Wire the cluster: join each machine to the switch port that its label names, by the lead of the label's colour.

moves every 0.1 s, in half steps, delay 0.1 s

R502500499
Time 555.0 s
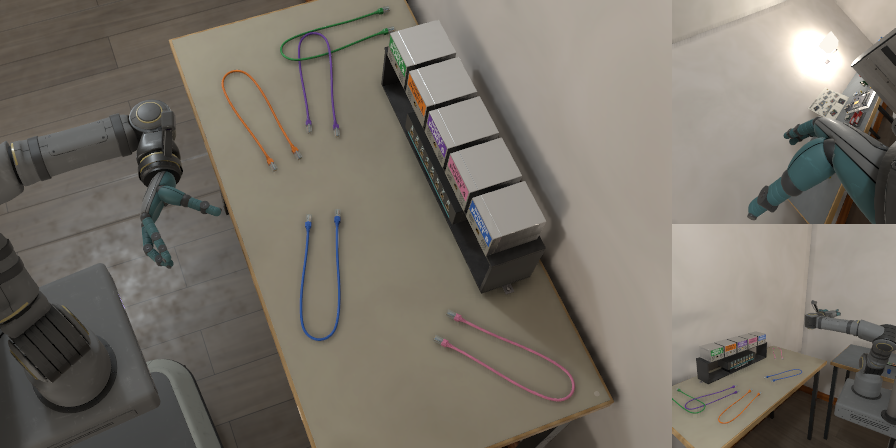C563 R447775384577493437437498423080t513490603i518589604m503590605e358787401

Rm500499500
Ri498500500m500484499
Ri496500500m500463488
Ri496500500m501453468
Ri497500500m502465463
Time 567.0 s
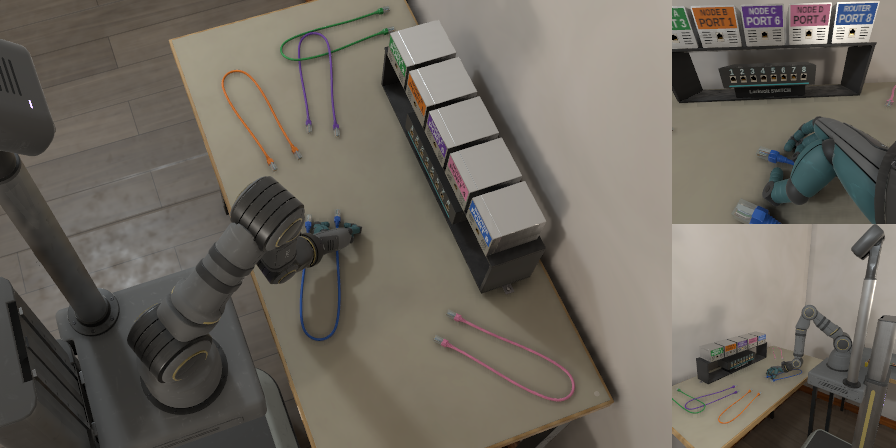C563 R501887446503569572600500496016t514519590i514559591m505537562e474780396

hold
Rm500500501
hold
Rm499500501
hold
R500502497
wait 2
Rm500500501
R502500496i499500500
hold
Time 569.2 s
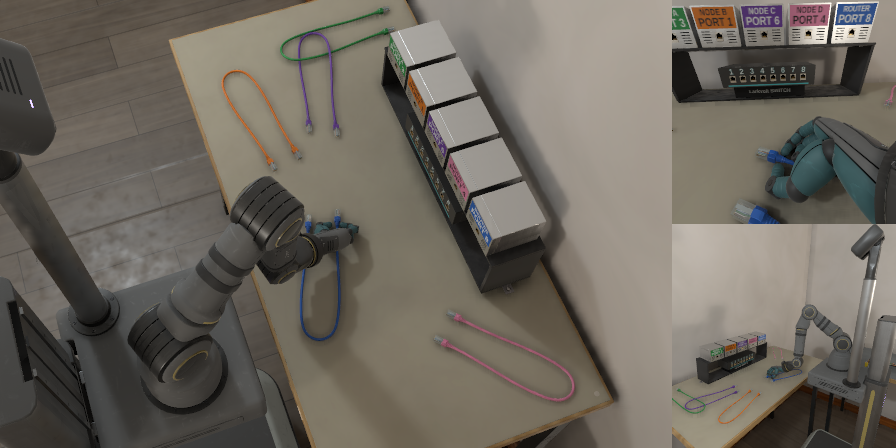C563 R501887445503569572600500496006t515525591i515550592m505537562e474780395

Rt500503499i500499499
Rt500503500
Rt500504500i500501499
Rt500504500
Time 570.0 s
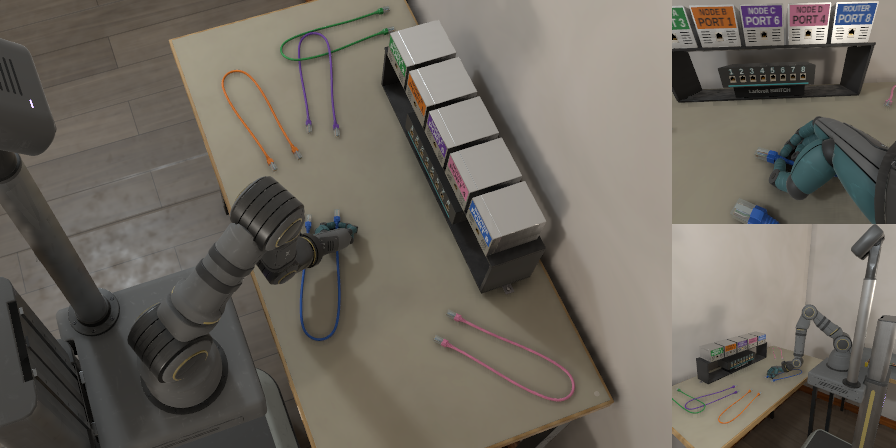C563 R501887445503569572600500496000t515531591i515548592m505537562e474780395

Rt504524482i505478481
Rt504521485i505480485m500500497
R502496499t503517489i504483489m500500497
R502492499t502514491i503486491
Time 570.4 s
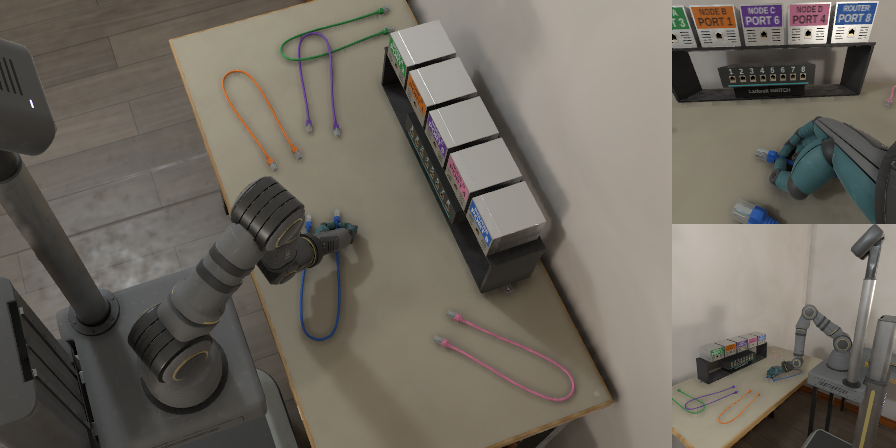C563 R501887445503569572600500496000t515532590i516547592m505537559e474780395

R502484499m500500497
R500474500t502515491
R500474500
R500482500m500500498
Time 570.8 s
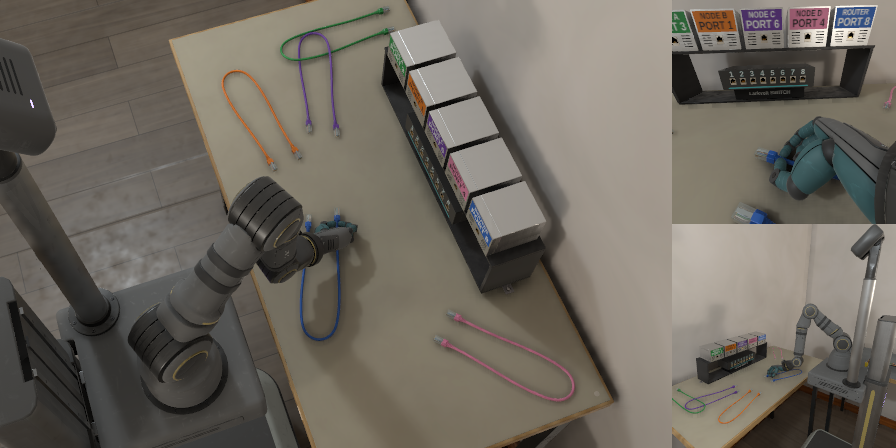C563 R501885445503569572600500496000t515532591i515547592m505537556e472777394

hold
hold
Rm500500498
hold
R503490497500504500500
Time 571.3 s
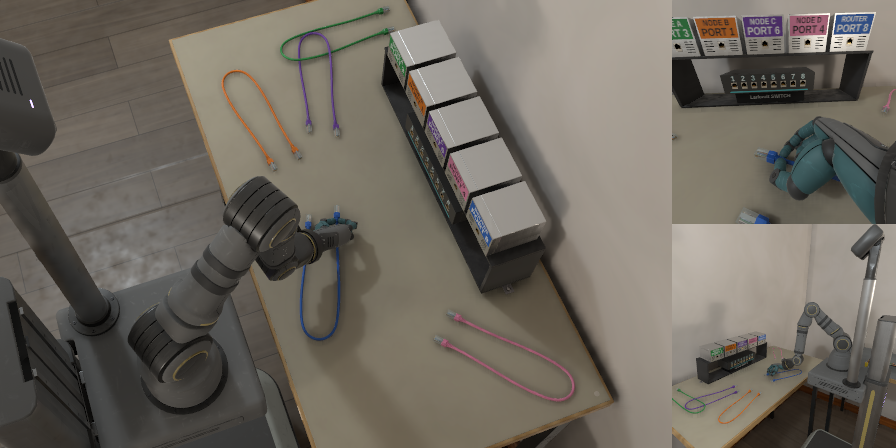C563 R501883445503569572600500496000t515532591i515547592m505537553e472777393

R509474498503512500500
R516452497504524499500
R527430495507538499500
R540420488511552498500
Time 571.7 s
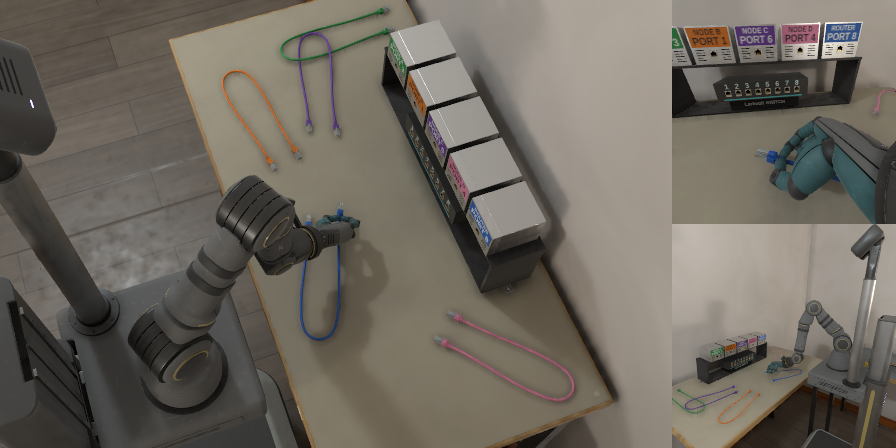C563 R504876445512568573599500484000t515532591i515547592m505537553e467772391

R558422481513566497500
R574440475514576495500t503517489i504483488
R589464474515580492500t503520486i504481485
R599492482513580491500t504523484i505479483
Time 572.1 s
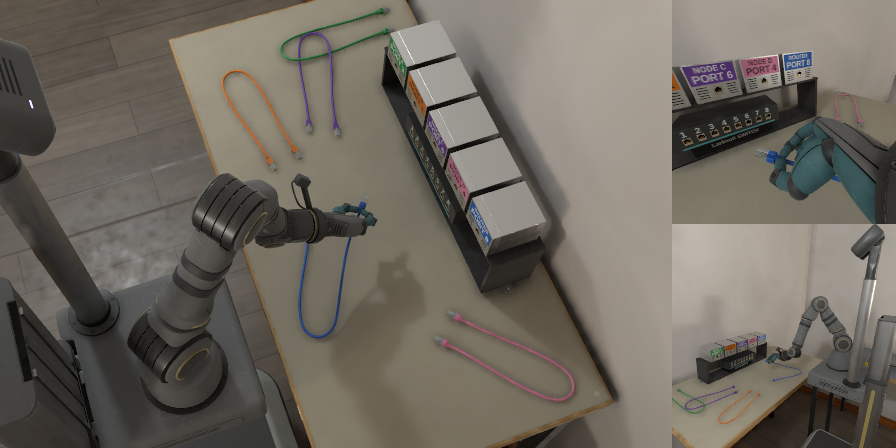C563 R517865441543561567584501445000t515532591i516547592m505537553e462768390

R607516494512580489500t505525481i506477480
R602532504511568488500t505526478i506475477
R586540510509544489500t506527476i507474475
R566540511506518489500
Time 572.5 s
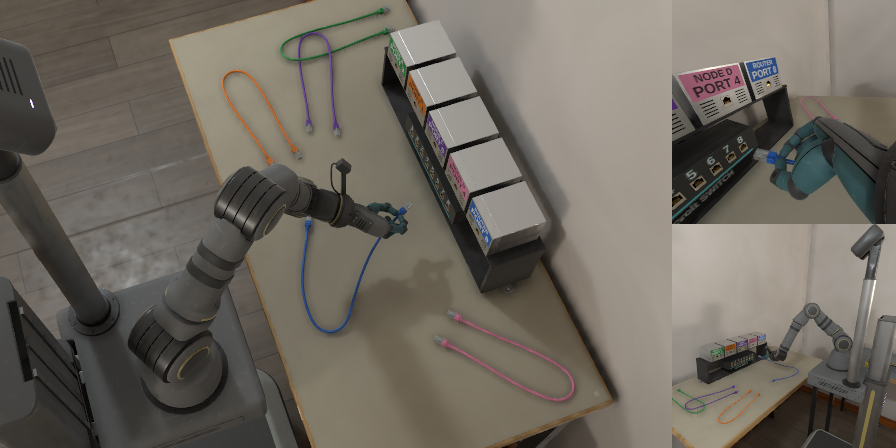C563 R535869441571553547555501416000t514532591i516548592m505537553e470781400

R549534510506502492500
R536526508505496493500
R527518506503496495500t506526477i507474476
R517512504502496496500t505524481i506476480m500501499
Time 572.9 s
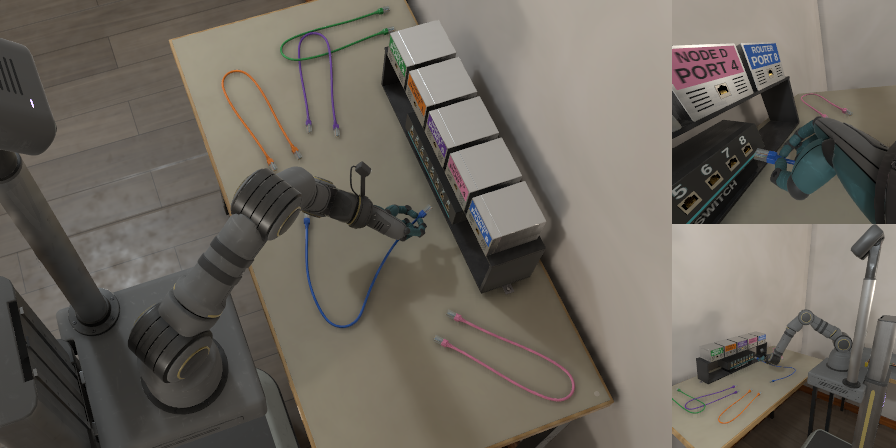C563 R542874443573549548554501416000t514533591i515548593m505537553e473788403

Rt504520485i505479484m500501498
Rt503517489i504482488
Rt503515490i504484489
Rm500500501
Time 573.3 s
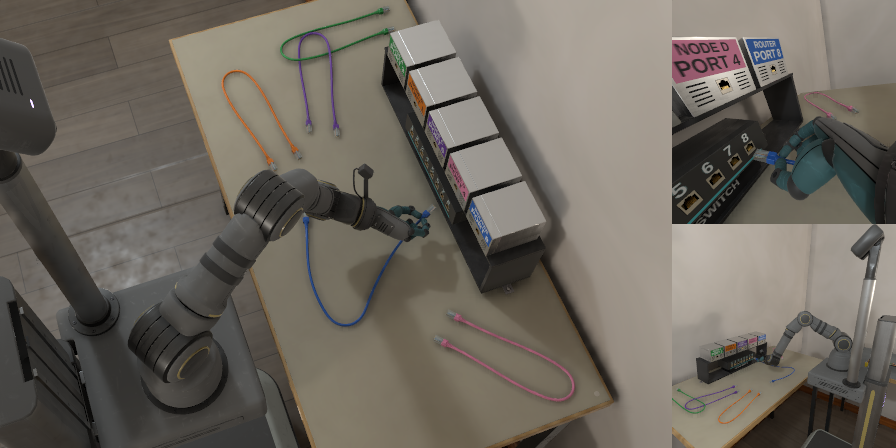C563 R543875443573548549555501417000t514532591i515547593m505538551e474789403

hold
R504496499501508502500
R510494502501520507500
R515494505501524510500
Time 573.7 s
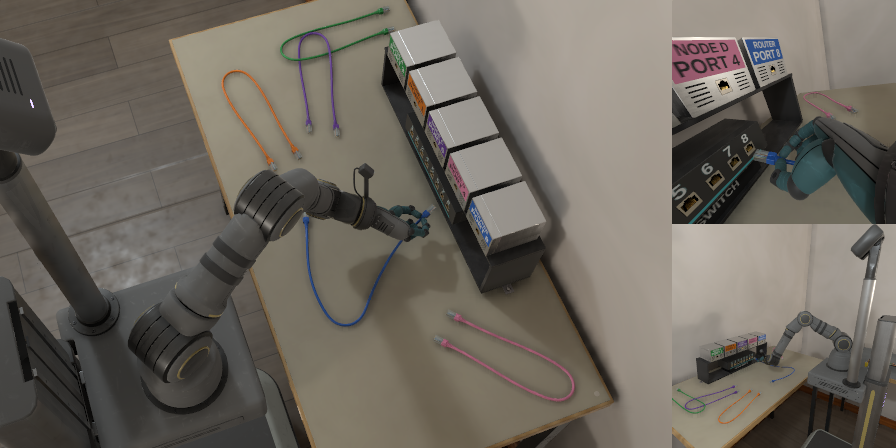C563 R544874443575548546551502414000t514532591i515547593m505538552e474790404

R518496505
R517498504501508504500
R515498502
R513500502
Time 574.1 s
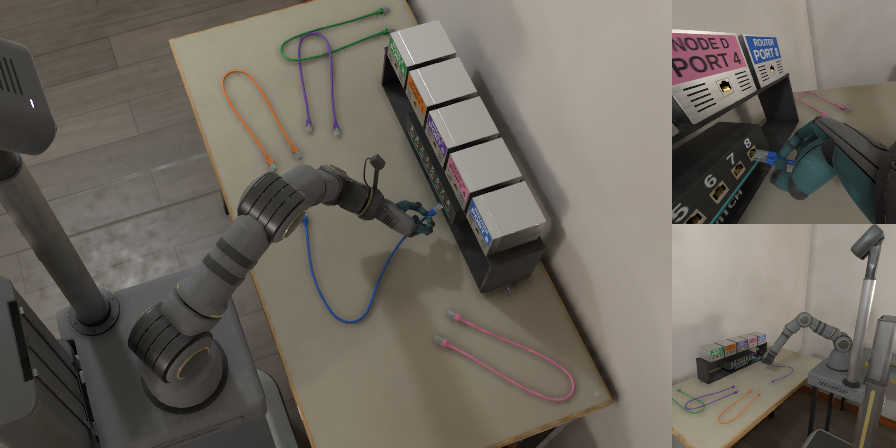C563 R547874444576551540544504410000t514532591i515547593m505538552e475791404

R513500502
R510500502
hold
hold
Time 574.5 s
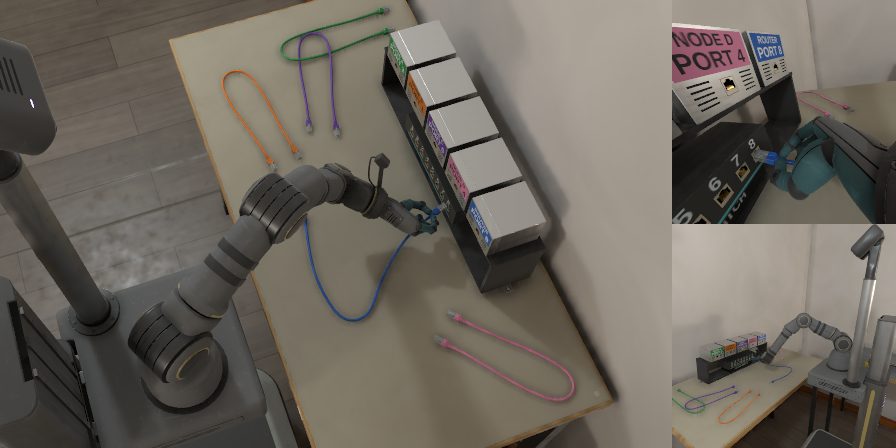C563 R548874445576551540544504410000t514532591i515547593m505538552e476792404

R502498499
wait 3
R503498500
hold
hold
Rt503517489i504483488
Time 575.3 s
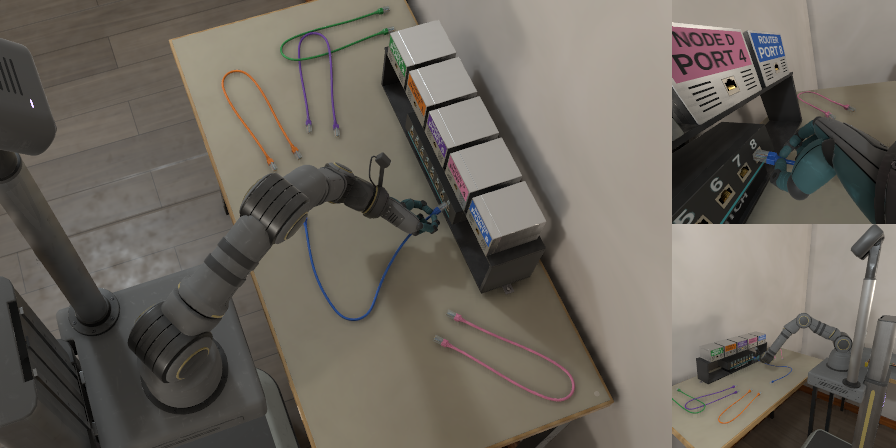C563 R549874445576551540544504410000t514532591i515547593m505538552e476792404

Rt504520486i505480485
Rt504523484i505478483
Rt505526479i506475478
R500500497t506528476i507474475
Rt506528475i507473473
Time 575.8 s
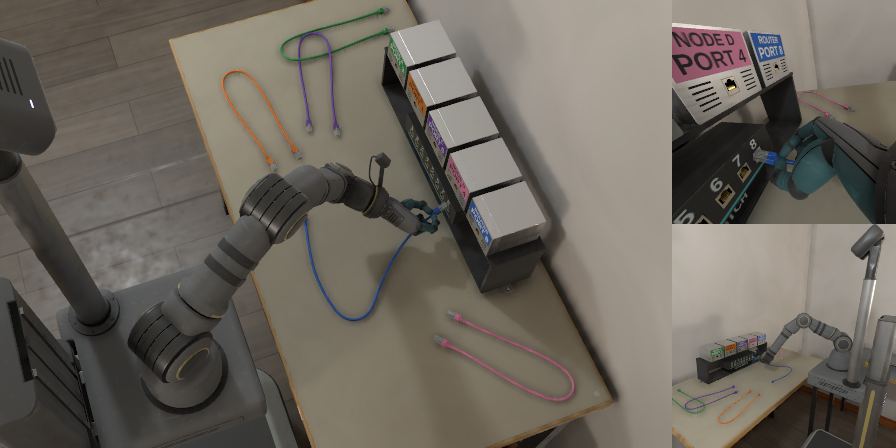C563 R549874445576551540544504410000t514532591i516547593m505538552e476792404

R499502496
R500504494t506526478i507475477
R502504496t505523482i506477481m500500499
R504502499t504519486i505480485
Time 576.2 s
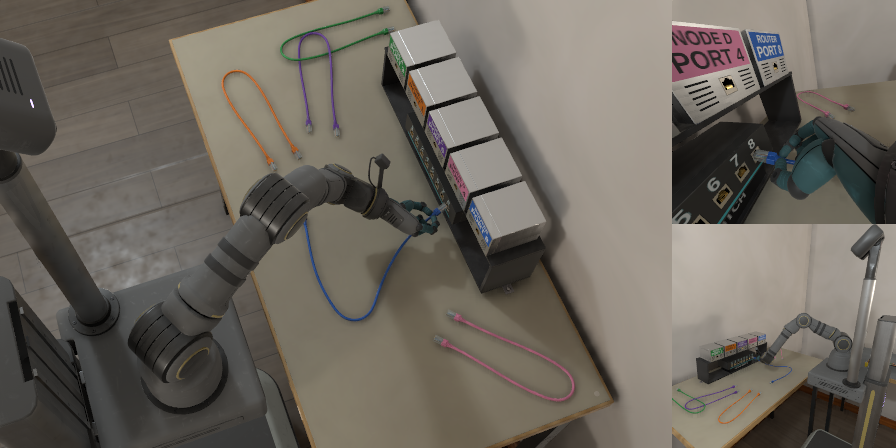C563 R548875444576551540544504410000t514533591i515547593m505538552e476793404

R504502499t503516490i504483489
R503504497
R503506497
R503508497m500500501
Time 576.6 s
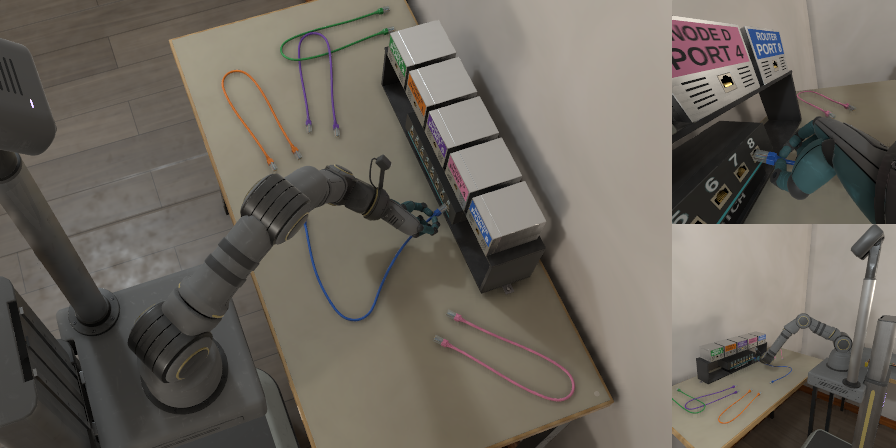C563 R549875444576551540544504410000t514532591i515547593m505538551e476793404

R503506497
R505504496
R505502493
R505500490
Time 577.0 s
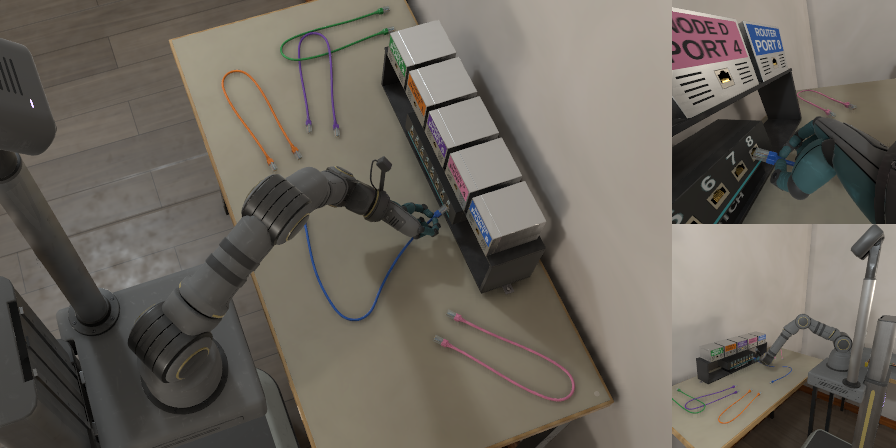C563 R549876444576551540544504410000t513532591i515547593m505538552e476794404

hold
R505500493t504518489i504482487
Rt505521486i505480484
Rt505523483i505478481
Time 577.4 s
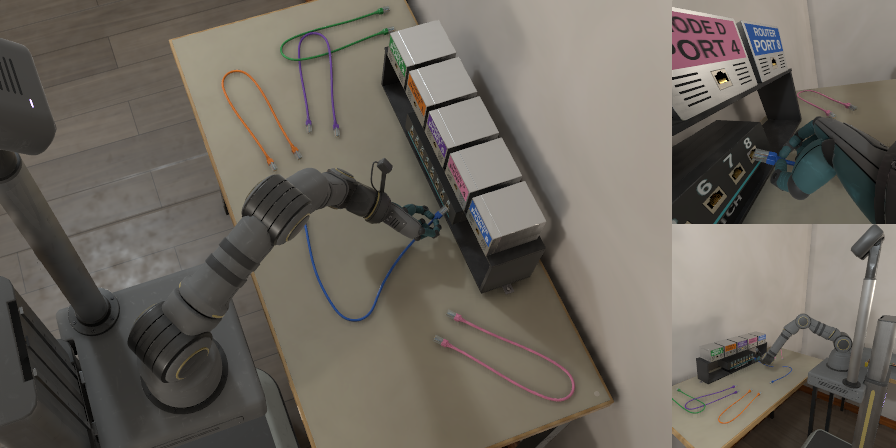C563 R550876443576551540545504411000t513532591i515547594m505538552e477794404

Rt506525480i506476478
Rt507527478i507474475
Rt507529474i507473471
hold
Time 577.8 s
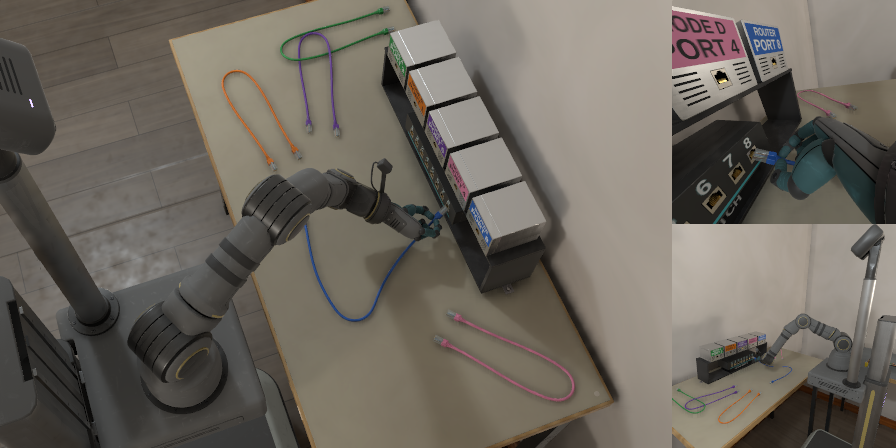C563 R550876443576551540545504411000t513532591i516547594m505538552e477794404

R502498496501504507500
R500496497501506513500
R502496499498510515500
R500494500495512515500
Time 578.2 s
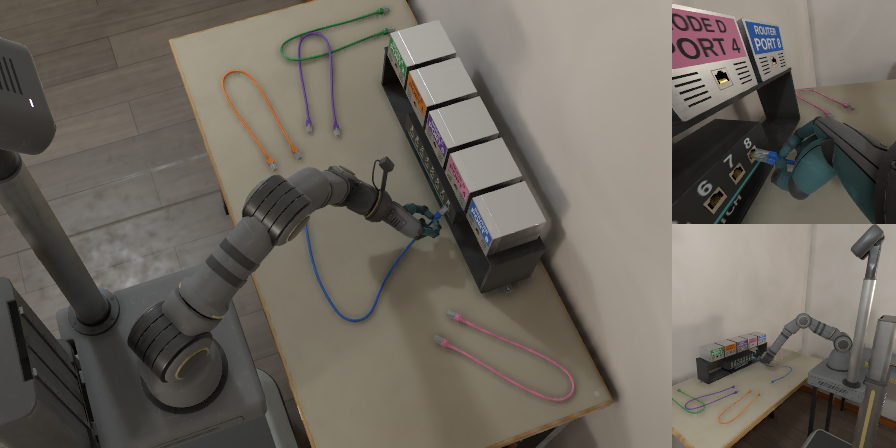C563 R549876443574555538543506410000t513533591i516548594m505538552e477793403

R500494500490516516500
R500494500490516516500
R503494500490516516500
R503494500490516516500
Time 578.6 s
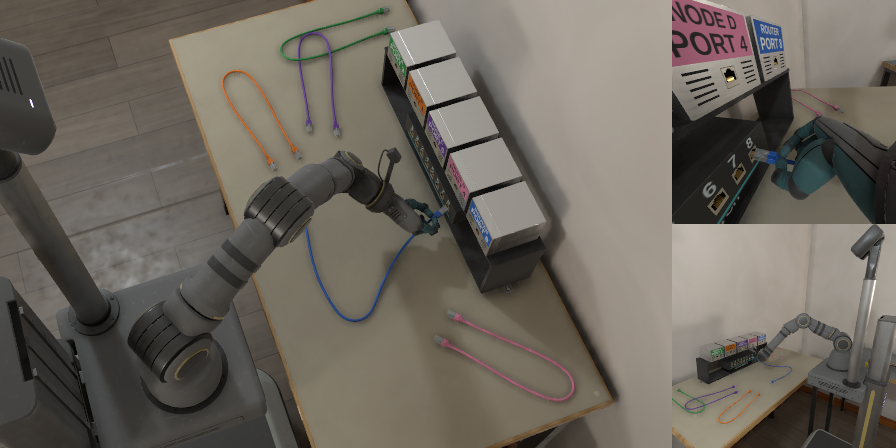C563 R549875444572564529534504406000t513533591i516548594m505538552e478794403

R503492500490516516500
R503494500492516518500
R503494500493516517500
R503494500493516517500
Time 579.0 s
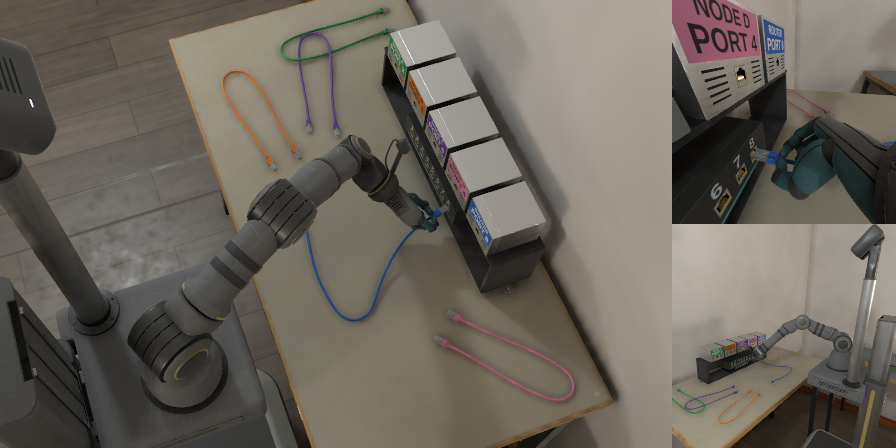C563 R548874444567572519526502403000t513533591i516548594m505538552e479797404

R504494499493514517500
R506494500493514517500
R506494500495514515500
R506494500495514512500
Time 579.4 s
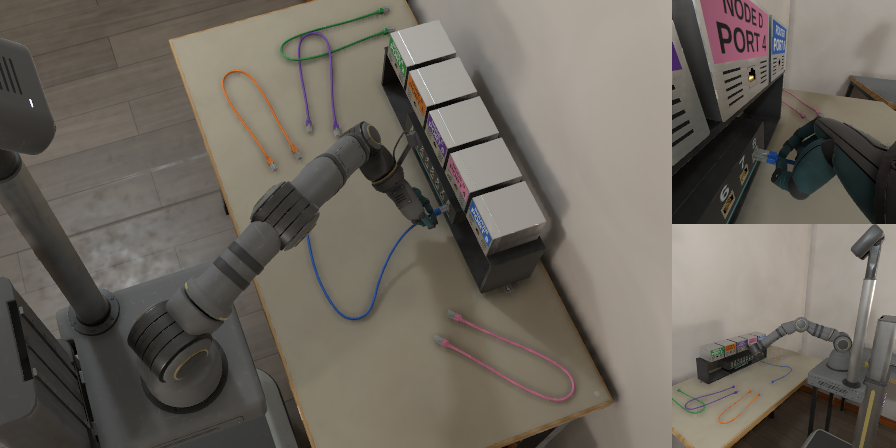C563 R548874445561578511518500402000t513533591i516548594m505538552e480801405

R506494500496512511500
R506494500497510508500
hold
R504498499500504503500
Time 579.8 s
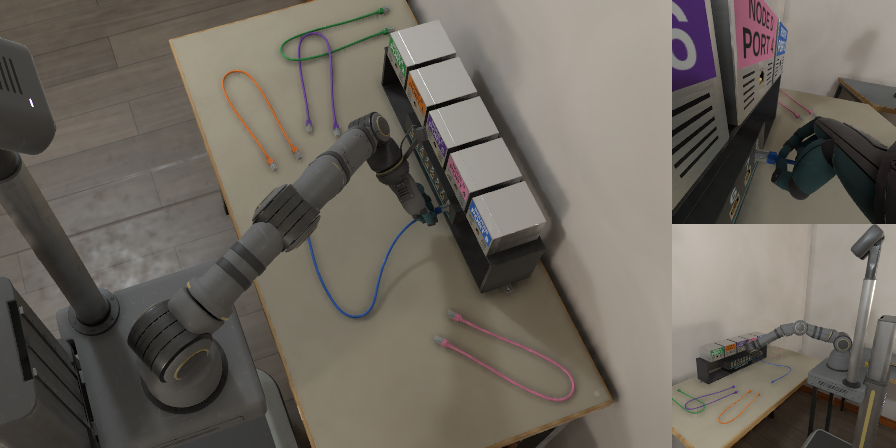C563 R548873445558582506513498401000t513533591i515548594m505538552e480805406

hold
hold
hold
R506498498500498500500
R509498498500494500500
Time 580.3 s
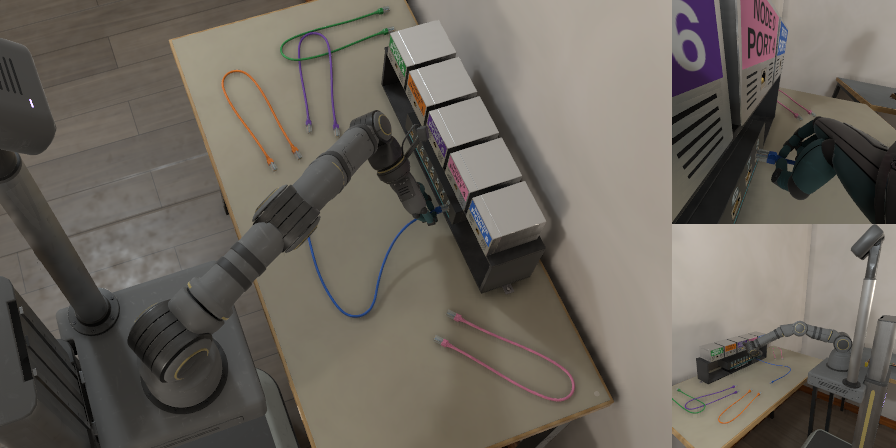C563 R548873445557582506512498401000t513533591i515548594m505538552e480806406

R511498498500492500500
R513498499500492500500
R515498502
R515498502
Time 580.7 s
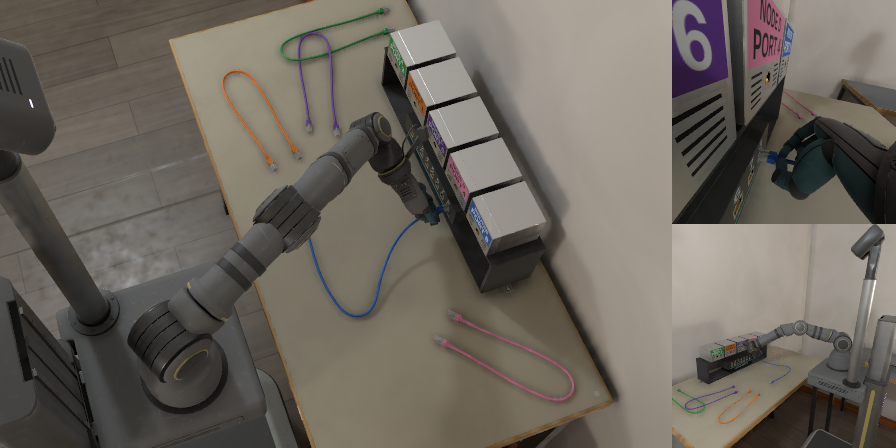C563 R549873446557582508517498401000t513533591i515548594m505538552e480805406

R520500504
R521500503
R522500504
R518500503
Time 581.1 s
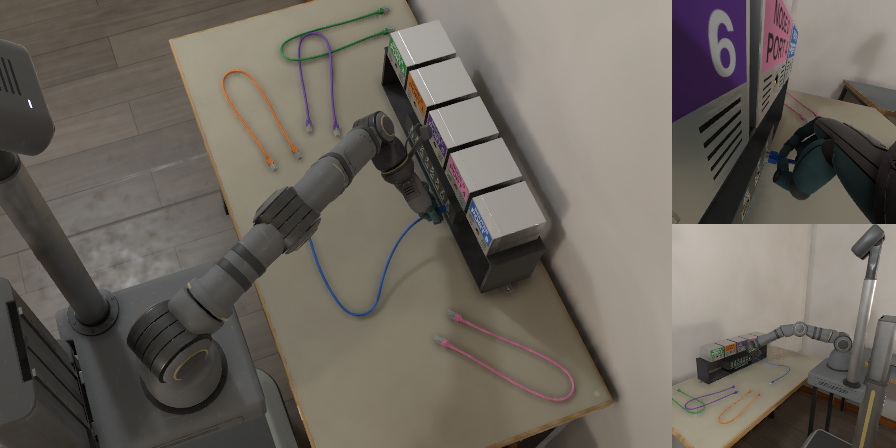C563 R551873446557582508517498401000t512534590i515549594m505538552e480807406

R517500501
hold
hold
R511500498
R507500496
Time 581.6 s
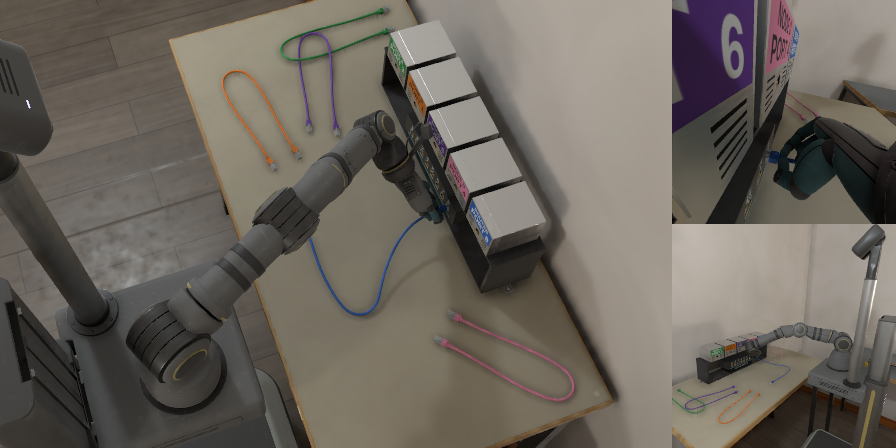C563 R551873447557582508517498401000t512535590i515549593m505538552e480808407

R503500495
R499500493
hold
hold
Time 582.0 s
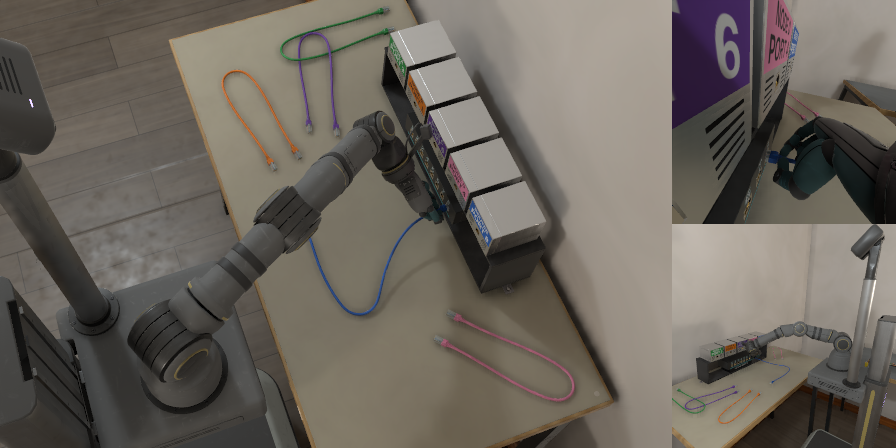C563 R551873446557582508517498401000t512534590i515549593m505538552e480806406

R500500494
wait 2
R502500496t504516489i503482488
R505500496t499500500i500499500
R504498499t500499500i500501500
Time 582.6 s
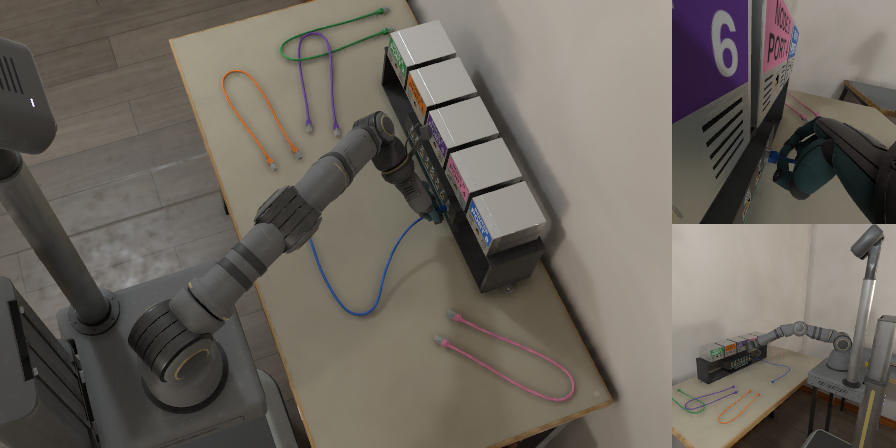C563 R551873446557582508517498402000t512534590i516549593m505538552e480806406

R503496500t500498500i500502500
R499492498t501498500i500503500
R492482497t501497500i500503500
R481464490t501492500i499505499m500499504
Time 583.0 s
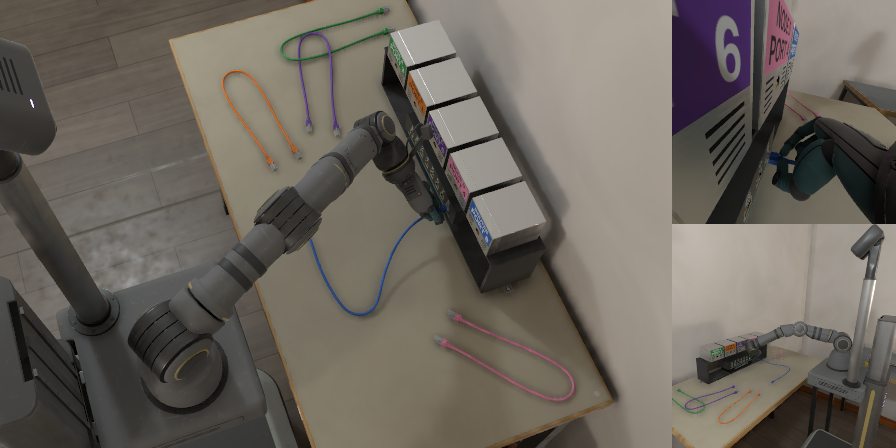C563 R551872446557582508517498401001t512532591i516551594m505538552e480805406

R468446485t501494500i499502499m500498506
R456432480t502497500m500499507
R449432478i500499499m500499506
R461450483i500499499m500500504
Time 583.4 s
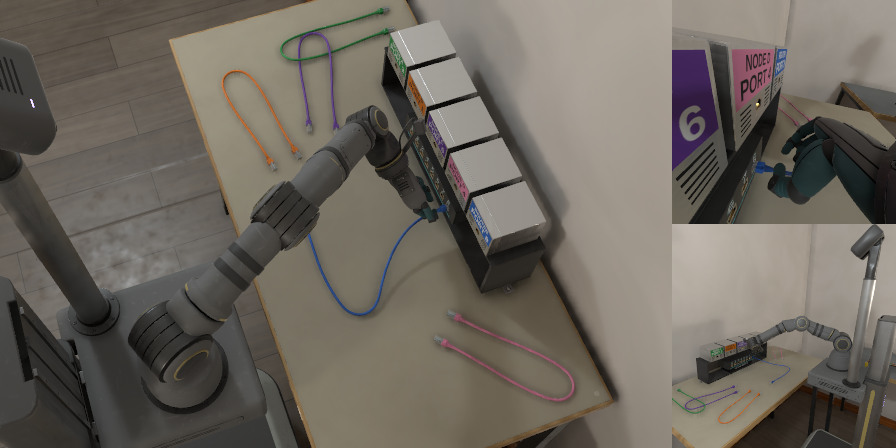C563 R545863444557582508517498401007t514526591i515554593m505537559e478793402

hold
R496494495m500500501
Rm500500501
hold
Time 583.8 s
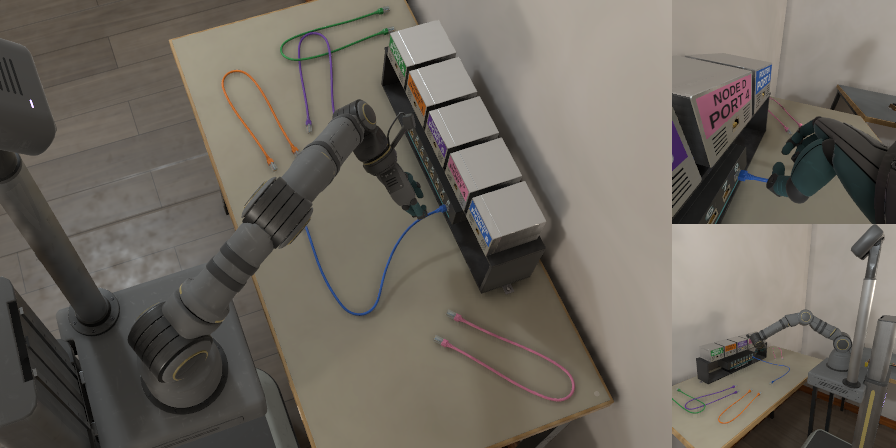C563 R541859443557582508517498401006t514526590i515553592m505536562e477789400

hold
hold
R506498489500490500500t500496500i500503500
R511498477500480500500
R520496459502464499500t500497500
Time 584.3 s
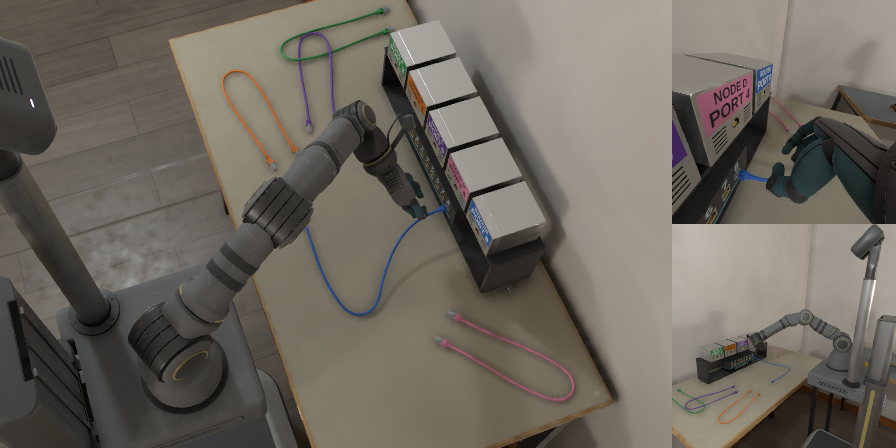C563 R542859441556582511522498402010t514524590i515555592m505536562e477787399

R525496443502452499500
R527498425502438499500
R527498410502428499500
R525500401502422499500
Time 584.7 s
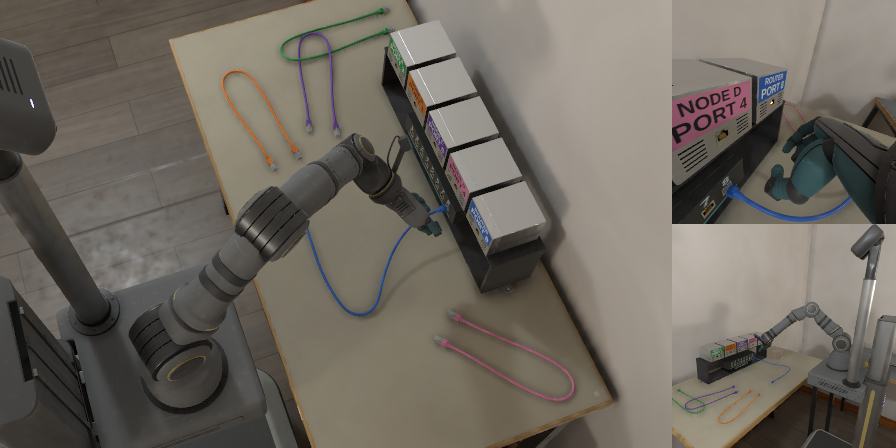C563 R547858431551581530553498415011t514523590i515556592m505536562e475774386

R521502399502420499500
R523506402501422502500
R528510408501426504500e502480408
R536514417501428504500e530504386
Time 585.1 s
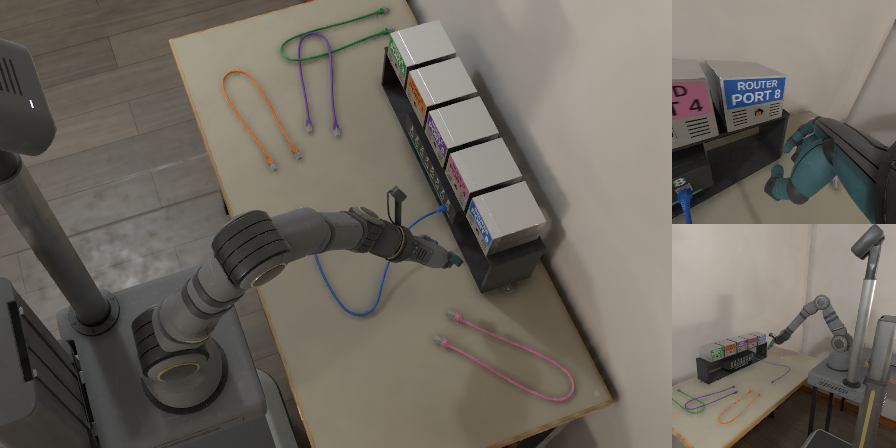C563 R551859415532580550586498448011t514523590i515556592m505536562e470765371

R543518425500428503500
R547520426501426502500
R550520427503424500500
R550520421504422499500
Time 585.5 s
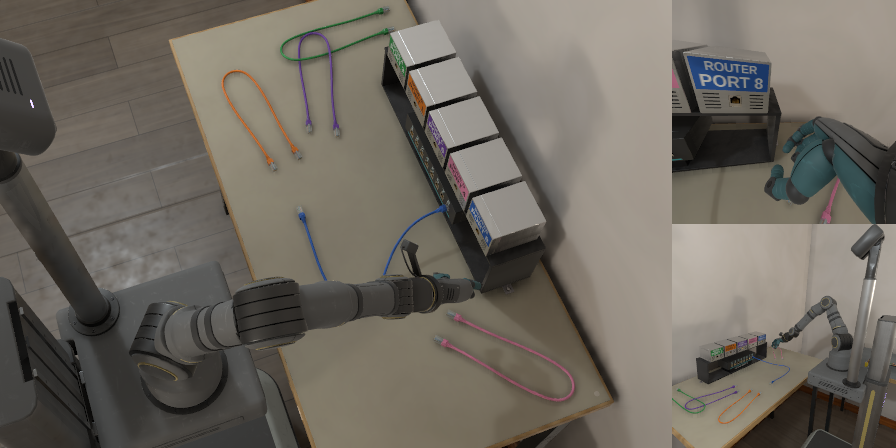C563 R557863402505581558600501490011t514523590i515556592m505536562e479774343

R545520415506422498500
R535526413506422498500
R521536415506420498500
R507546427506424500500
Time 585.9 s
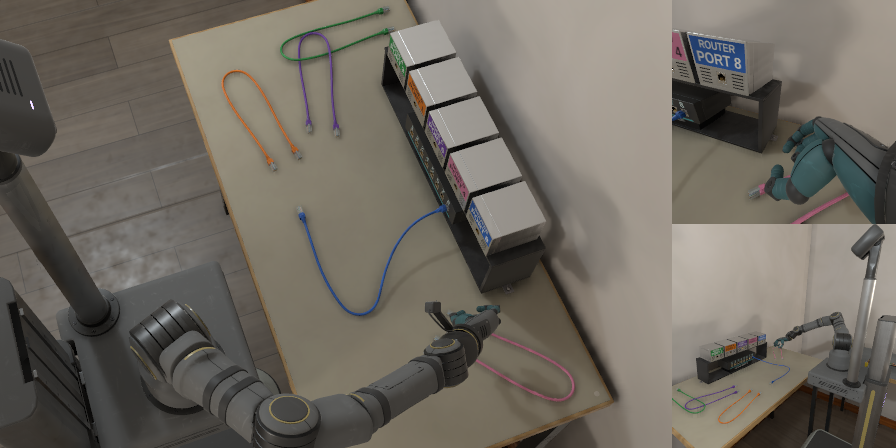C563 R562868387478580556593500537011t514523590i515556592m505536562e483806317

R500550439504430502500
R496544456503442503500
R493534468501456502500
R496522480500472500500
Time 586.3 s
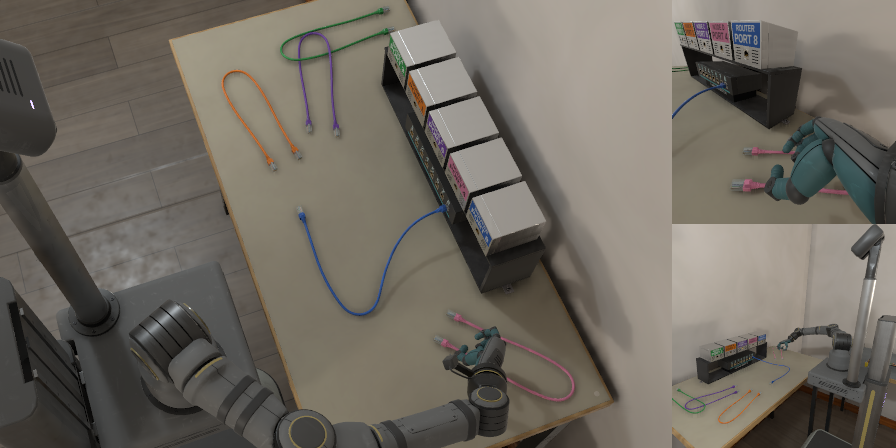C563 R561876378458579545573500568011t514523590i515556592m505536562e489822322

R496510490500486500500
hold
hold
hold
